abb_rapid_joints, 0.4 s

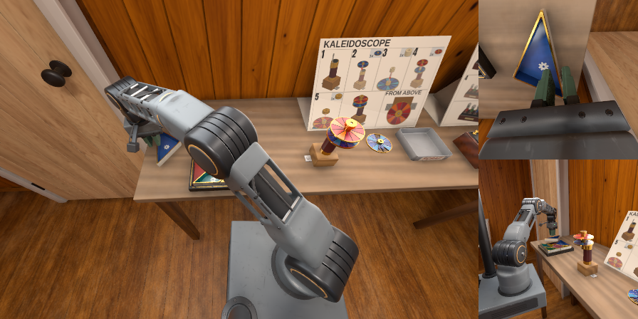R joints -53 47 60 0 73 39, 416 466 51, 0 -1 -100, -23 97 -1, 15. Torso joints 353. Base. Head 1 57. Camera 10 168 568, 54 1 -84, 2 -100 0
MoveAbsJ [-52.7,47.4,59.5,-0.4,73.4,39.3], vmax, fine, tool0;
g_MoveTo 15.3;
Set_torso [353.2];
Set_base [0.0,0.0,0.0];
Set_head [1.2,57.1];

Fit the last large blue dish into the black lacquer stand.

MoveAbsJ [-52.7,48.0,61.9,-0.4,70.4,39.5], vmax, fine, tool0;
Set_base [0.1,0.0,0.0];
